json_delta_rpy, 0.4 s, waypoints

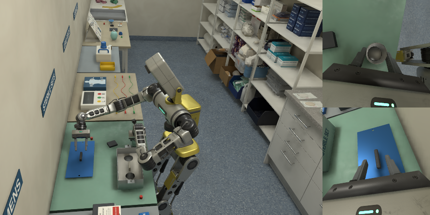R 587 -165 67, 23 73 -65, 95 -30 0, 51. L 214 -146 53, -16 -51 -85, -95 30 0, 56. Base. Camera 858 1314 1348, -41 -73 -54, -89 44 8

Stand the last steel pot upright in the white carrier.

{"left": {"position": {"x": 0.1, "y": 0.0, "z": 7.0}, "grip": 0.45}, "base": {"forward": -0.1, "left": 0.0, "turn_left": 0.0}}
